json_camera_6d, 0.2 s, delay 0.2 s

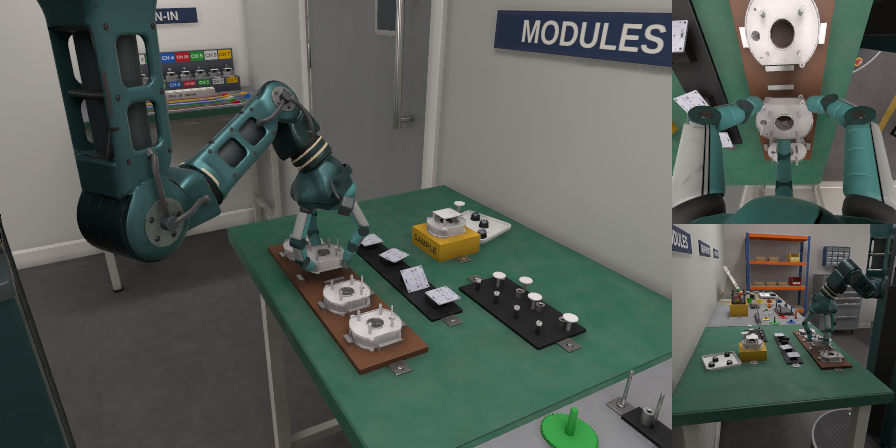R -18 47 799, 2 90 44, -99 -4 12, 59, tips 0 -37 152, 33 19 152, -33 19 152. Base. Camera 429, -2 -91 -42
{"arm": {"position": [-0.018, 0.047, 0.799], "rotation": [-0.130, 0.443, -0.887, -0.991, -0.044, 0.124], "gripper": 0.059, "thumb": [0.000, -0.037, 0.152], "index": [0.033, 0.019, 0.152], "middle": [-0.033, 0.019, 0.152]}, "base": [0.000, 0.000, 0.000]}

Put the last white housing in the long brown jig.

{"arm": {"position": [-0.020, 0.055, 0.800], "rotation": [-0.093, 0.420, -0.903, -0.995, -0.018, 0.094], "gripper": 0.044, "thumb": [0.000, -0.025, 0.148], "index": [0.018, 0.010, 0.147], "middle": [-0.017, 0.010, 0.147]}, "base": [0.000, 0.000, 0.000]}
